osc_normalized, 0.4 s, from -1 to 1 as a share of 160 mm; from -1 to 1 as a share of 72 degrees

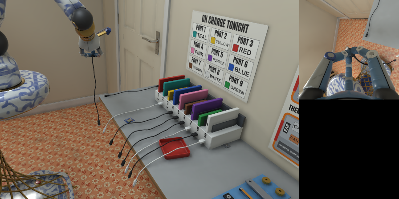R 438 2 1058, 27 66 -70, -27 -65 -71, 5, tips 0 -2 144, 13 6 146, -15 7 146. Base. Camera 201 -1005 1367, 42 77 -47, 89 -46 4

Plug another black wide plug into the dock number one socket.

[0.268, -0.094, -0.244, -0.003, 0.005, -0.228, 1.00, 0.000, 0.000, 0.000, 0.000, 0.000, 0.000, 0.000, 0.000, 0.000, 0.000, 0.000, 0.000]
